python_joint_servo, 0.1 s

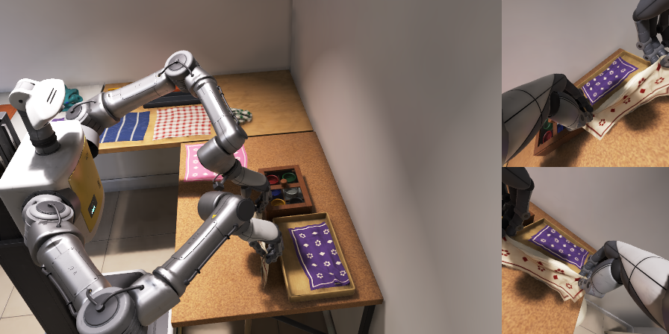R joints 72 76 -57 106 -110 72 -130, 628 -277 931, 1 0 -100, 100 -1 1, 0, tips 18 46 132, 24 60 135, 6 59 134, -11 57 131. L joints 113 28 -94 85 -102 68 -95, 627 -100 931, 1 1 -100, -100 2 -1, 0, tips 18 -44 133, 25 -59 135, 7 -59 134, -12 -55 131. Torso joints 574. Base. Camera 543 -986 1805, 6 78 -63, 99 -11 -4
right.servo_j([1.259, 1.330, -0.989, 1.857, -1.923, 1.252, -2.262])
right.gripper.move(0.000)
right.move_thumb(0.018, 0.046, 0.132)
right.move_index(0.024, 0.060, 0.135)
right.move_middle(0.006, 0.059, 0.134)
right.move_ring(-0.011, 0.057, 0.131)
left.servo_j([1.971, 0.487, -1.644, 1.480, -1.778, 1.190, -1.666])
left.gripper.move(0.000)
left.move_thumb(0.018, -0.044, 0.133)
left.move_index(0.025, -0.059, 0.135)
left.move_middle(0.007, -0.059, 0.134)
left.move_ring(-0.012, -0.055, 0.131)
torso.move(0.574)
base.move(0.000, 0.000, 0.000)

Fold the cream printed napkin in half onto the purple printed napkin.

right.servo_j([1.254, 1.300, -0.997, 1.809, -1.943, 1.235, -2.278])
right.move_thumb(0.018, 0.049, 0.131)
right.move_index(0.024, 0.056, 0.133)
left.servo_j([1.948, 0.478, -1.648, 1.433, -1.788, 1.166, -1.696])
left.move_thumb(0.018, -0.050, 0.131)
left.move_index(0.024, -0.056, 0.134)
left.move_middle(0.006, -0.058, 0.134)
left.move_ring(-0.012, -0.056, 0.131)
